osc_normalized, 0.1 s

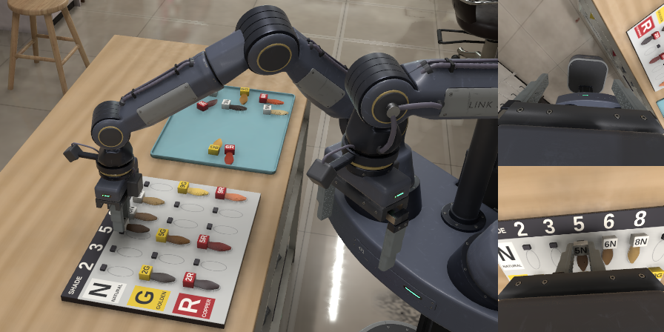R 553 -376 885, 0 0 -100, -73 -68 0, 23. L 432 109 1153, 0 0 -100, 0 -100 0, 110. Camera 952 540 1748, -49 -63 -59, -80 59 3

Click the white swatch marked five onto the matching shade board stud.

[0.003, -0.001, -0.023, 0.000, 0.000, 0.000, 1.00, 0.000, 0.000, 0.000, 0.000, 0.000, 0.000, -1.00]
